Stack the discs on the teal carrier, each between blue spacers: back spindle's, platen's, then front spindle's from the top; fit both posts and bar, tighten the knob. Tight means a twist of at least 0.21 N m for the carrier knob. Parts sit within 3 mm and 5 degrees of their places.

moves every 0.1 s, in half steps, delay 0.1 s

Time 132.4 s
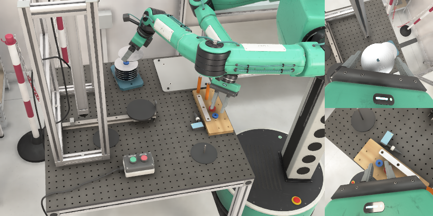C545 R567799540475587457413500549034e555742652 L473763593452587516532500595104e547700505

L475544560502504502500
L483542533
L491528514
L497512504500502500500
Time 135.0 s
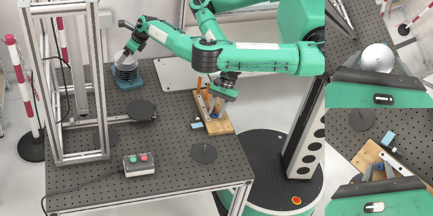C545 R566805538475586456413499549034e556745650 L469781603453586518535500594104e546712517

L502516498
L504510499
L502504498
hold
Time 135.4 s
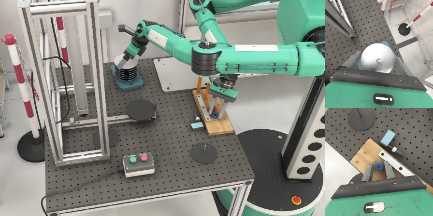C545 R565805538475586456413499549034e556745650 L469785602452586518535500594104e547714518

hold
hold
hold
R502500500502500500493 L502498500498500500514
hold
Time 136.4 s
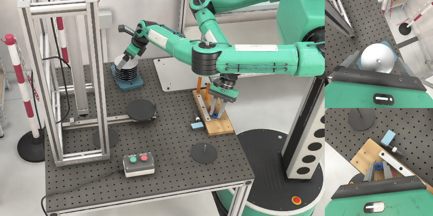C545 R565805538475587457413499549025e556745650 L469785602453586517535501594110e547714518

R502470500 L507490497
R502444500500500500493e486466499 L509488498
R502422502e482452500 L511486496
R503406507500502500500e481442504 L520484492
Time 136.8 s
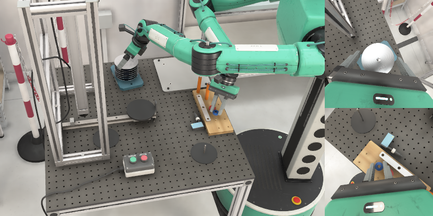C545 R565796538475586456413499549025e553739650 L470783602453586517535501594110e546712516

R498402518 L531482488
R490418547502508500500 L542482484500500498500
R482442576500512500500 L549484482499500496500
R478470596500514500500 L557490479e500478463
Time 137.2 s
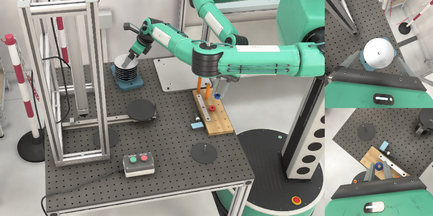C545 R564777545473587458415499553025e552728659 L477780599453587517535500594110e546709509

R474490603500516500500 L566494475498502498500
R474496605500518500500e537486606 L572496470497502495500
R474498603502518500500e543486607 L574496468497502493493
R474498605502518500500e552486605 L578496467
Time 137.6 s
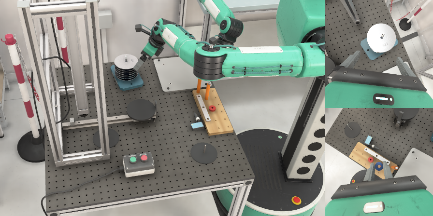C545 R558774568468586461422500563025e560725683 L491778593455588516536501593109e547704499

R474498605500518500500e560486602 L580496468499502496493
R471496602500518500500e566486597 L580496468497502493500
R463496599502518500500e566484587 L583496466497502493493
R449496587500520500500e558480567 L590496462497502493500
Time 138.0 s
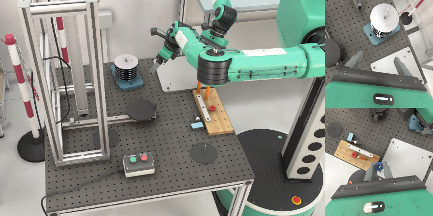C545 R551774591463586466432500573025e574722704 L508778586458590516537501593089e549701489

R430496573500522500500e543482548 L599496457497502493493
R412496549502522500500e515488517 L603496456497502493500
R401496524502522500500e489492494 L601496456497502493493
R395496503500520500500e470500469 L601498456497502493500
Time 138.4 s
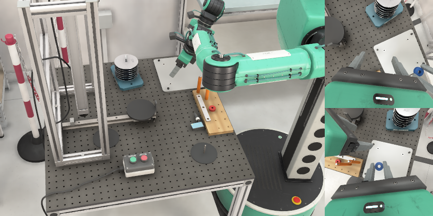C545 R534774606458587473444499583025e578719710 L530777578462591515539501592075e553698479

R394496488500518502500e458502455 L601496458497502493493
R395496482500516502500e455500450 L596496461497502493500
R396494480500516502500 L587496465497502495493
R396494480500518502500 L563498474
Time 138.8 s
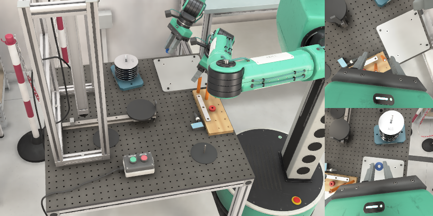C545 R510773604455587478456500590025e569719700 L550776569466593514540500592061e555697473

R398496481500518502500 L538498485498500498493
R396496480500518502500 L518498493
R397498483500516500500e457496430 L507498497498500498493
R406500491502516500500
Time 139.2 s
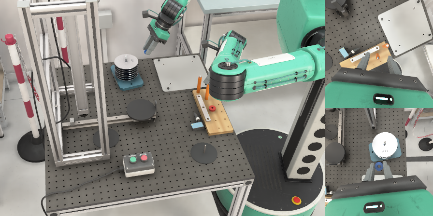C545 R487773600453587484468500595025e560719686 L557776566467594514540501592047e556697472

R418502501502516502500 L502498500500500500493
R443502509500512502500
R467502510500508502500 L504498501500500500493
R486500507
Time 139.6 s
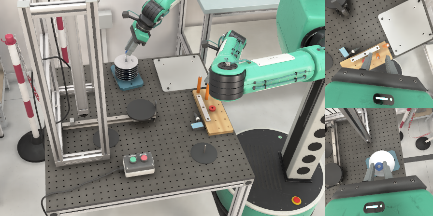C545 R470774601451587490478499598025e556719678 L557776566468594513540501592033e556697472

L502500500500500500495
hold
hold
hold
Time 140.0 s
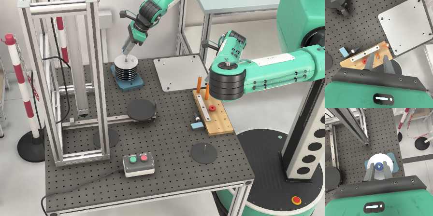C545 R469774602451586490479499598025e556719678 L557776566468594513540501592028e556697472

hold
R504498499
hold
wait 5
R502506500 L502512500
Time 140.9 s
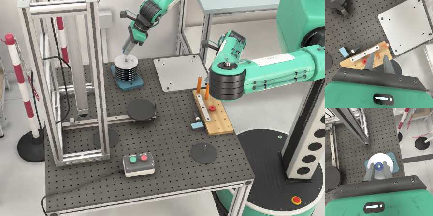C545 R470774602451586490479499598025e556719678 L557776566468594513540501592028e556697472

R504514501 L502524500502502500500
R504522501 L500528500
R502528500 L502526498
R502534498 L502520500
